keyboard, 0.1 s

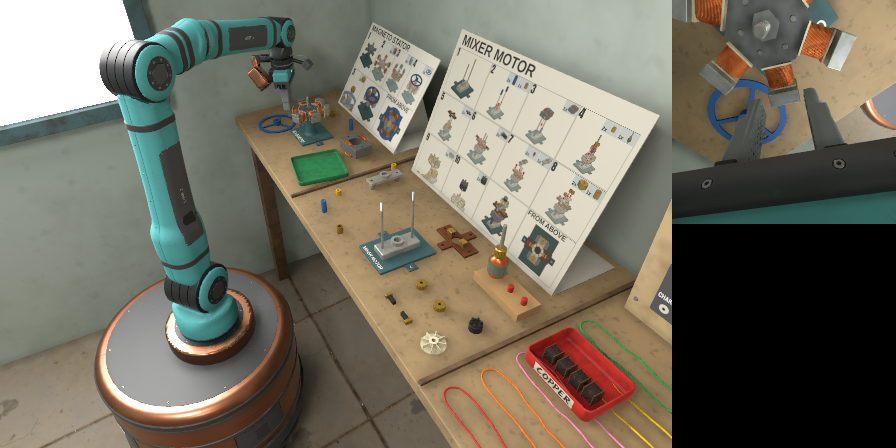R -201 686 1488, 0 100 0, -10 0 -100, 38. Camera 802, -4 63 78, 100 7 0

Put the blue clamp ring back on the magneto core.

> a9 f4 w14 q1 z4
